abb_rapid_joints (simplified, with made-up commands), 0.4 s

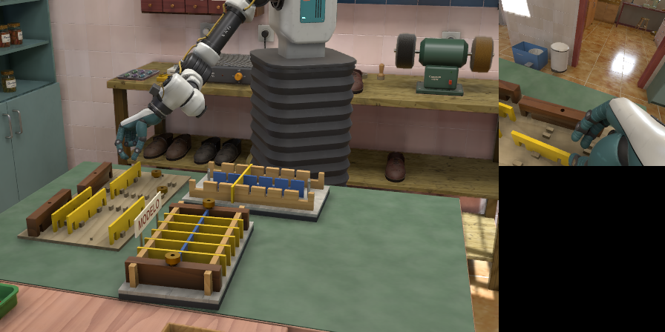R joints 6 42 79 -3 -84 125, 394 -647 92, 38 -22 -90, -50 -87 0, 13, tips 15 33 125, 24 61 125, 6 61 125, -10 40 66, -22 39 60. Torso joints 441. Base. Camera 2040 -750 640, -91 24 -34, 26 97 0
MoveAbsJ [6.4,41.7,79.4,-3.0,-83.8,125.0], v10, fine, tool0;
g_MoveTo 12.6;
Set_thumb [14.5,33.2,124.6];
Set_index [24.1,61.1,125.1];
Set_middle [5.9,60.5,125.1];
Set_ring [-9.9,40.3,65.8];
Set_little [-21.5,39.1,59.5];
Set_torso [441.5];
Set_base [0.0,0.0,0.0];

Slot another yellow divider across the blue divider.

MoveAbsJ [6.3,41.6,78.6,-3.1,-82.9,124.9], v10, fine, tool0;
g_MoveTo 12.1;
Set_thumb [14.7,33.6,124.1];
Set_middle [5.9,60.0,125.1];
Set_ring [-10.0,40.4,65.8];
Set_little [-21.2,39.2,59.0];
Set_base [0.0,0.1,0.0];
